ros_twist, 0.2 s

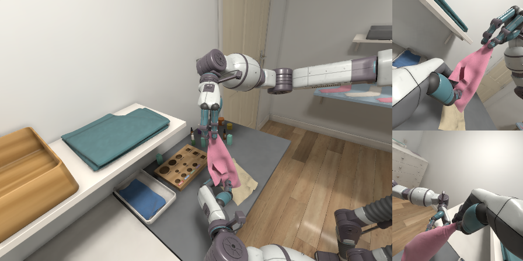R 740 137 405, -3 34 -94, -5 94 34, 0, tips 17 49 153, 30 59 154, 5 62 155. L 688 182 230, -31 -91 -29, -94 34 -5, 0, tips 22 -52 151, 29 -69 153, 6 -68 153. Base. Camera 625 607 755, 28 -78 -57, -96 -28 -9

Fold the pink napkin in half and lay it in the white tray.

right_twist: {linear: {x: 0.047, y: -0.001, z: -0.016}, angular: {x: 0.21, y: -0.03, z: -0.40}}
right_gripper: {position: 0.000}
right_thumb: {thumb_x: 0.000, thumb_y: 0.000, thumb_z: 0.000}
right_index: {index_x: 0.000, index_y: 0.000, index_z: 0.000}
right_middle: {middle_x: 0.000, middle_y: 0.000, middle_z: 0.000}
left_twist: {linear: {x: -0.003, y: 0.023, z: 0.024}, angular: {x: 0.33, y: -0.24, z: 0.37}}
left_gripper: {position: 0.000}
left_thumb: {thumb_x: 0.000, thumb_y: 0.000, thumb_z: 0.000}
left_index: {index_x: 0.000, index_y: 0.000, index_z: 0.000}
left_middle: {middle_x: 0.000, middle_y: 0.000, middle_z: 0.000}
cmd_vel: {linear: {x: 0.000, y: 0.000}, angular: {z: 0.00}}
